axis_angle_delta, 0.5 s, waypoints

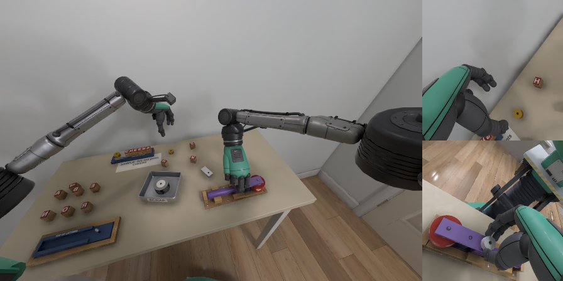R 432 -27 67, 0 -1 -100, -96 -29 0, 19, tips 14 29 124, 24 63 126, 7 63 125, -10 43 56, -22 42 51. L 592 279 152, 0 1 -100, -100 -1 0, 63, tips 15 -8 125, 24 -85 125, 6 -86 126, -10 -40 66, -21 -39 59. Base. Camera 150 14 489, 75 13 -65, 16 -99 -2

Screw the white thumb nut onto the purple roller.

right position: -0.1 -0.1 -0.2; rotation: 0.00 0.00 -1.00 67.8; gripper: 0.4; thumb: 0.2 1.2 -0.4; index: -0.1 -0.5 -0.2; middle: 0.0 -0.6 -0.2; ring: 0.0 -0.1 0.0; little: 0.0 0.0 0.0
left position: 0.0 0.0 0.0; gripper: 6.4; thumb: 0.0 0.0 0.0; index: 0.0 0.0 0.0; middle: 0.0 0.0 0.0; ring: 0.0 0.0 0.0; little: 0.0 0.0 0.0
base: 0.0 0.0 0.0
